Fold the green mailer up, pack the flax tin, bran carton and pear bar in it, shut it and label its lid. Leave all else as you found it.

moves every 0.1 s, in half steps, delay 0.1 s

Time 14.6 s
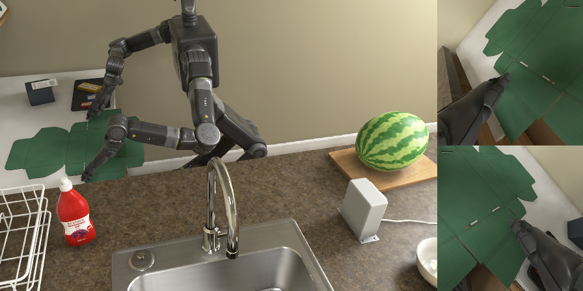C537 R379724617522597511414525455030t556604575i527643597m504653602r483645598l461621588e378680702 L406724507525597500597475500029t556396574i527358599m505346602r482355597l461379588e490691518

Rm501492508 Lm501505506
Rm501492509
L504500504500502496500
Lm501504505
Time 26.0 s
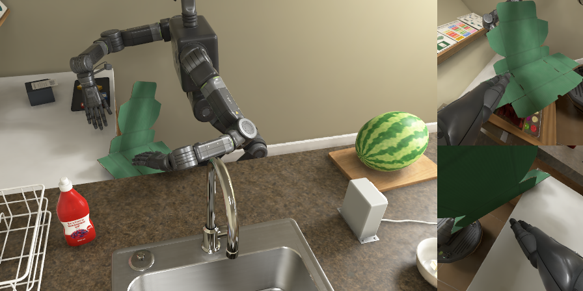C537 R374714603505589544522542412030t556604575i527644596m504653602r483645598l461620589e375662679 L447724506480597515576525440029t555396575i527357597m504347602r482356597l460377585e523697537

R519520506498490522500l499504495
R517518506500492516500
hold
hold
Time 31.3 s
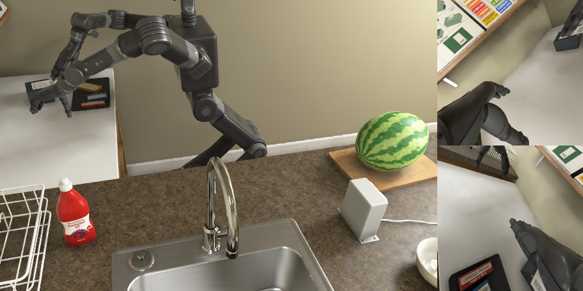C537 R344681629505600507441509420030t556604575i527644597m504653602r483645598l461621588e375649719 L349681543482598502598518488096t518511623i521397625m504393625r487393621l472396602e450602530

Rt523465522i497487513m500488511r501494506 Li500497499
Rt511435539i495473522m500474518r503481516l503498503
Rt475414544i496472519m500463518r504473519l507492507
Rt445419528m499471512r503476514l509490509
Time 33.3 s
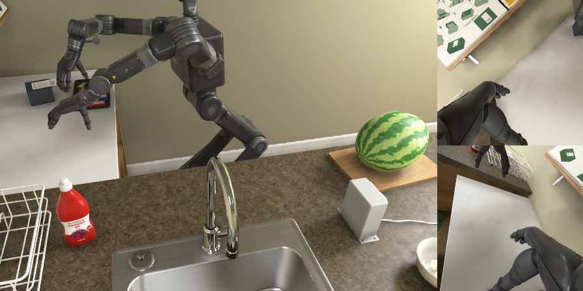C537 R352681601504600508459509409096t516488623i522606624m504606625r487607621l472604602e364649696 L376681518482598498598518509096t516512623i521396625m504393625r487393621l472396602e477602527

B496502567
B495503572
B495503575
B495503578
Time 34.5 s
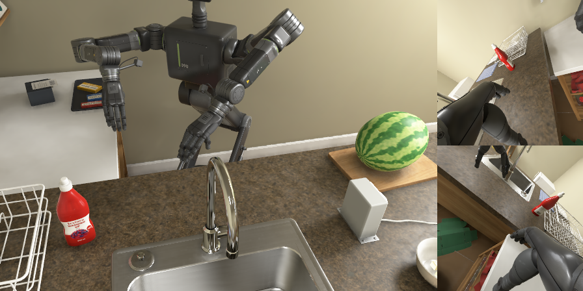C537 R417681533498600508527509404096t516488623i522606624m504606625r487607621l472604602e364649613 L488681485487598487569518570096t516512623i521396625m504393625r487393621l472396602e560602558

B495503579
B495502577
B495502575
B495502571
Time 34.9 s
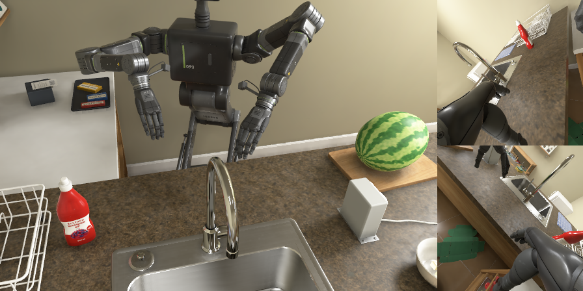C537 R448681522496600508550509414096t516488623i522606624m504606625r487607621l472604602e378649587 L529681493491598485550518585096t516512623i521396625m504393625r487393621l472396602e581602581

B496503568
B496503564
B496502559
B497501553
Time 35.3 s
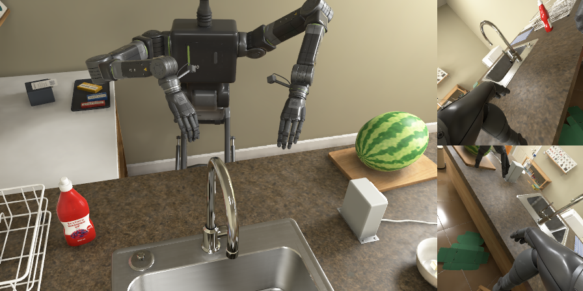C537 R476681519494600507566509426096t516488623i522606624m504606625r487607621l472604602e394649568 L561681507494598483531518593096t516512623i521396625m504393625r487393621l472396602e594602603

B497502547
B497502542
B498501535
B498501530
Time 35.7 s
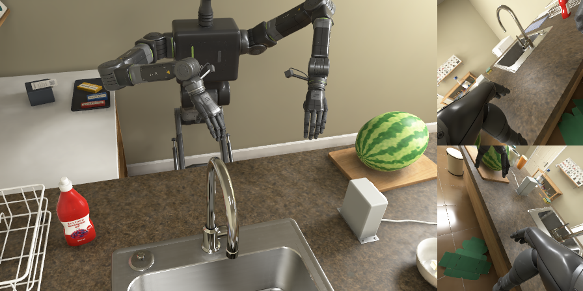C537 R496681520493600506576509436096t516488623i522606624m504606625r487607621l472604602e407649557 L582681521497598482517518597096t516512623i521396625m504393625r487393621l472396602e600602621

B499501523
B499501515
B499500509
hold
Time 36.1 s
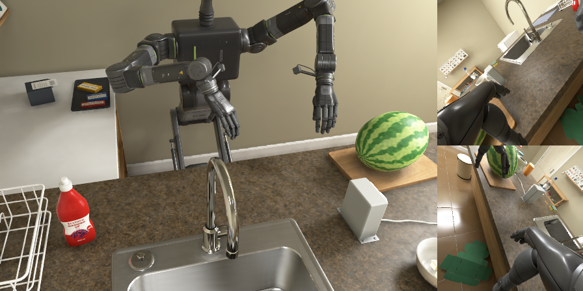C537 R506681522493600505581509442096t516488623i522606624m504606625r487607621l472604602e415649552 L591681529498598482510518598096t516512623i521396625m504393625r487393621l472396602e602602630

hold
hold
hold
hold
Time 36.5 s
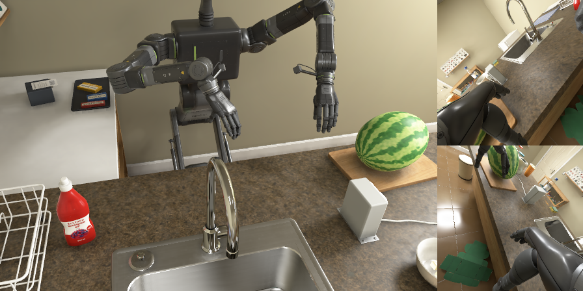C537 R506681522493600505581509442096t516488623i522606624m504606625r487607621l472604602e415649551 L592681529498598482509518598096t516512623i521396625m504393625r487393621l472396602e602602631

hold
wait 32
B500500503
B499502513
B498504527
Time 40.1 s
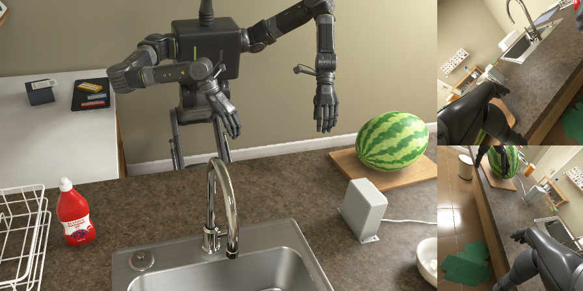C537 R506681522493600505581509442096t516488623i522606624m504606625r487607621l472604602e415649551 L592681530498598482509518598096t516512623i521396625m504393625r487393621l472396602e602602631

B496507542
B495508553
B494510563
B494511569
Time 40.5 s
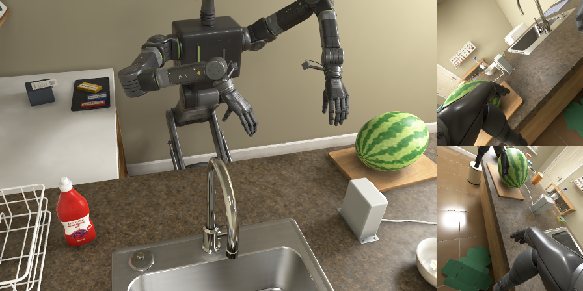C537 R523681527493600504587509452096t516488623i521606624m504606625r487607621l472604602e429649546 L608681544501598482498518598096t516512623i521396625m504393625r487393621l472396602e606602647

B494511572
B493511573
B493510567
B494509560
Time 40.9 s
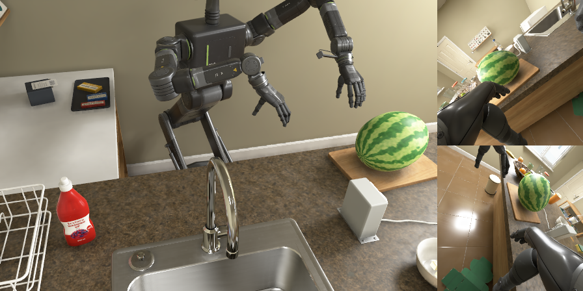C537 R553681542492600503596509472096t516488623i521606624m504606625r487607621l472604602e457649540 L632681577504598483477518596096t516512623i521396625m504393625r487393621l472396602e608602676

B496507551
B497506538
B498504524
hold
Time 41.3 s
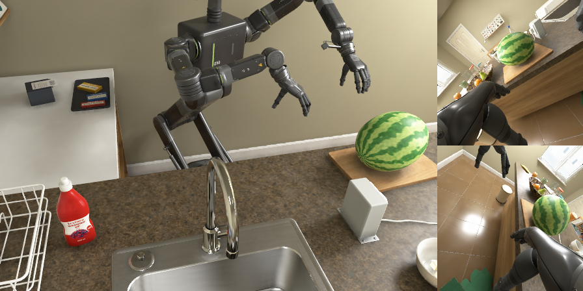C537 R572681557491600501599509487096t516488623i521606624m504606625r487607621l472604602e478649540 L644681604507598483462518591096t516512623i521396625m504393625r487393621l472396602e606602698

hold
hold
hold
hold
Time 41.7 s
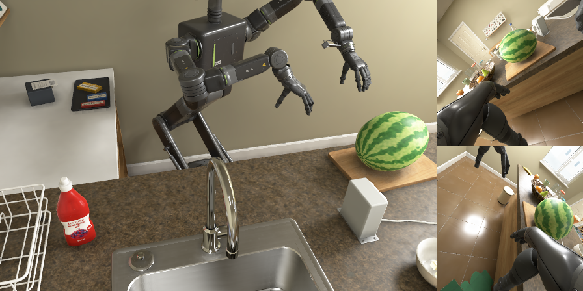C537 R573681558491600501599509489096t516488623i521606624m504606625r487607621l472604602e480649540 L645681606507598484461518590096t516512623i521396625m504393625r487393621l472396602e605602700

hold
hold
hold
B500500502
B500501511
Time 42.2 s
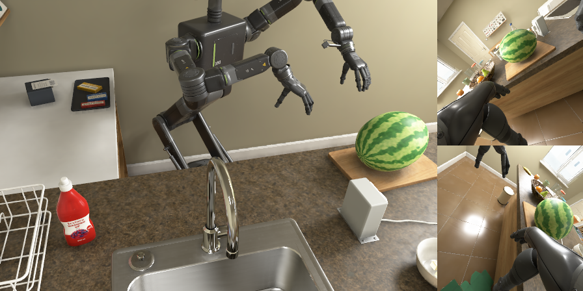C537 R574681558491600501599509489096t516488623i521606624m504606625r487607621l472604602e480649540 L645681606507598484461518590096t516512623i521396625m504393625r487393621l472396602e605602700

B500503526
R498498502 B500505541
B500507554
B500508562
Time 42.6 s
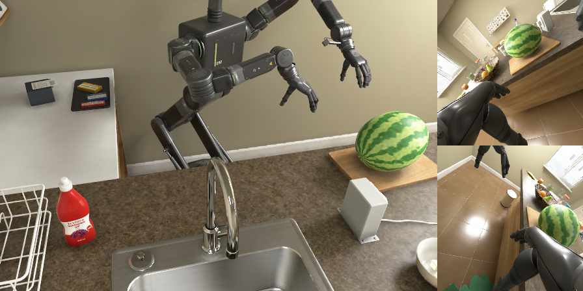C537 R581681564492600501600508496096t516488623i521606624m504606625r487607621l472604602e489649540 L649681617508598485455518587096t516512623i521396625m504393625r487393621l472396602e603602708

B500509569
B500509572
B500508572
B500508567
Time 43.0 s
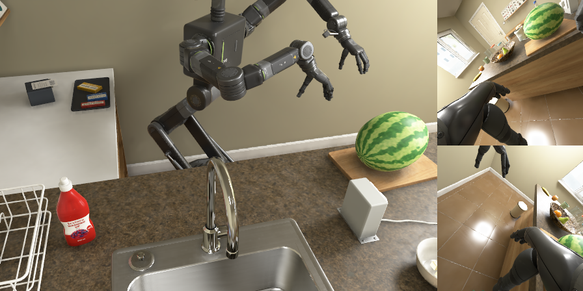C537 R602681587491600499598509516096t516488623i521606624m504606625r487607621l472604602e516649544 L658681652511598486438518576096t516512623i521396625m504393625r487393621l472396602e594602732

B500507558
B500506547
B500504534
B500502519
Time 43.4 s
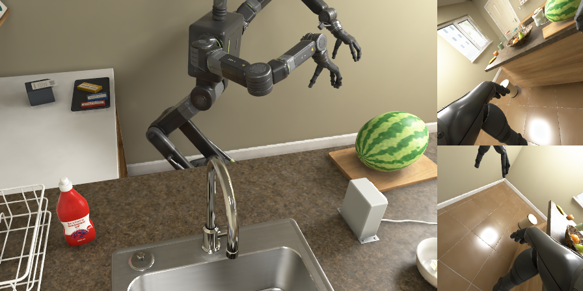C537 R616681610492600497594509533096t516488623i521606624m504606625r487607621l472604602e539649552 L659681684513598488425518564096t516512623i521396625m504393625r487393621l472396602e582602751

hold
hold
hold
hold
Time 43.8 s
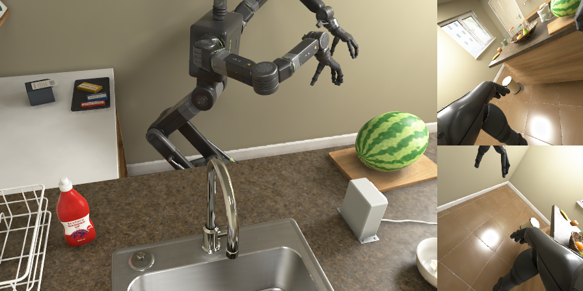C537 R618681614492600497593509536096t516488623i521606624m504606625r487607621l472604602e543649554 L659681689514598489423518562096t516512623i521396625m504393625r487393621l472396602e580602754

hold
hold
hold
hold
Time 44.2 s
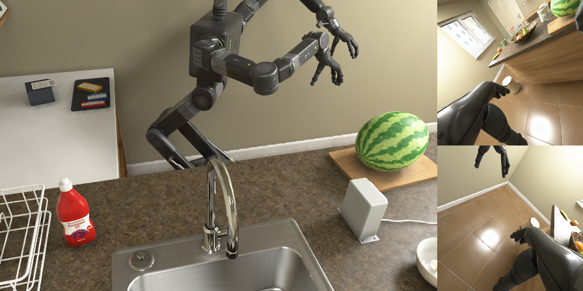C537 R618681614492600497593509536096t516488623i521606624m504606625r487607621l472604602e543649554 L659681690514598489423518562096t516512623i521396625m504393625r487393621l472396602e580602754

hold
R498498498
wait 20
R486536483497496506500t500502500i500495501m500498500r500498500l500499501
R477572466493494513500t499507501i500489501m500492500r500492500l500495503
R470598455492492517500t499512501i500485501m500487500r500487500l500492504
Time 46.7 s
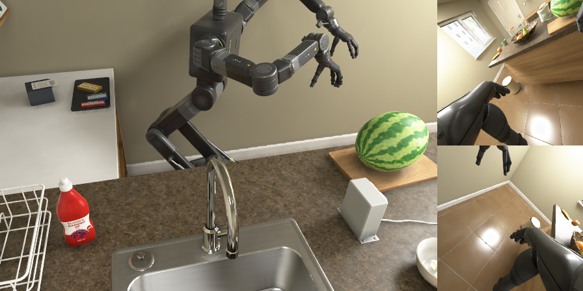C537 R616685612489599495592512537096t516489623i521602625m504605625r487606621l472603603e543649554 L659681690514598489423518562096t516512623i521396625m504393625r487393621l472396602e580602754

R470596455492492517500t500515501i500487500m500487500r500488500l500492504
R470598457492492519500t500513500i500488500m500488500r500487500l500492504
R470596457490492519500t500511500i500495500m500489500r500488500l501492503e485530491
R470596457490492517500t500506500i500496500m500495500r500495500l501490502e487526493
